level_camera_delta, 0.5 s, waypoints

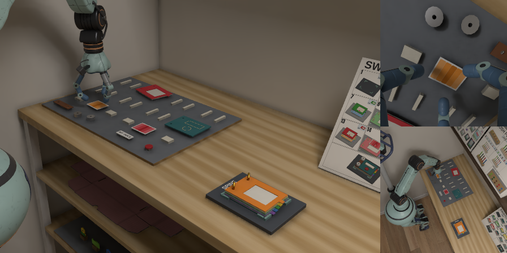R -282 530 1269, 3 100 -3, -71 4 71, 62, tips 0 -39 141, 34 19 141, -34 20 141. Base. Camera 580, 1 44 90, 100 -2 0

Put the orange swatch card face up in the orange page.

R499534501500499500501t500500500i500500500m500500500
